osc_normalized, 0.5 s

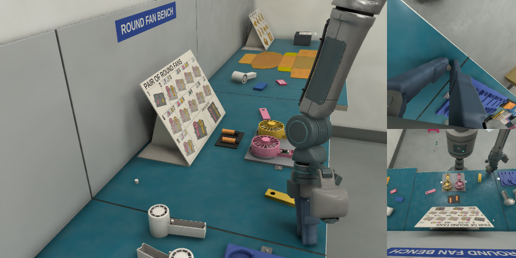R 376 365 12, -18 31 -93, -47 81 36, 9. Base. Camera 323 978 594, 43 -77 -46, -88 -47 -3

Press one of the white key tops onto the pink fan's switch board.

[0.073, -0.418, 0.277, 0.014, 0.014, -0.111, 0.81, 0.000, 0.000, 0.000]
